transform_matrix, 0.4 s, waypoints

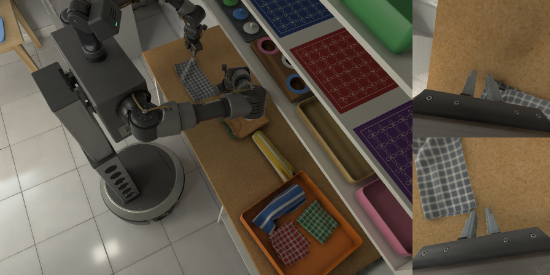R 542 -75 872, 5 41 -91, 99 -11 1, 20. L 568 217 873, 9 17 -98, -1 -99 -17, 22. Base. Camera -63 -752 2175, 27 35 -90, 82 -57 2
right matrix: 0.096 0.994 0.050 0.542 0.906 -0.108 0.410 -0.075 0.413 0.006 -0.911 0.872; gripper: 0.020
left matrix: 0.996 -0.006 0.089 0.568 -0.021 -0.986 0.168 0.217 0.086 -0.169 -0.982 0.873; gripper: 0.022
base: 0.000 0.000 0.000

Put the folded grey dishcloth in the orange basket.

right matrix: 0.035 0.986 0.162 0.537 0.930 -0.092 0.356 -0.075 0.366 0.138 -0.920 0.900
left matrix: 0.985 -0.085 0.152 0.566 -0.097 -0.992 0.076 0.228 0.144 -0.089 -0.986 0.901
